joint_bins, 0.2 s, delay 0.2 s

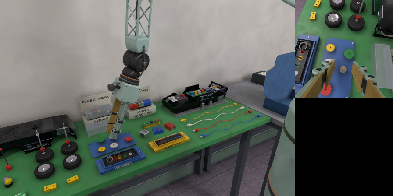R joints -28 55 117 99 22 21, 623 454 860, 0 42 -91, 100 0 0, 50. Torso joints 262. Camera -132 631 1362, 82 -40 -41, -45 -89 -4

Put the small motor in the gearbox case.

128 129 128 128 128 128 49 128
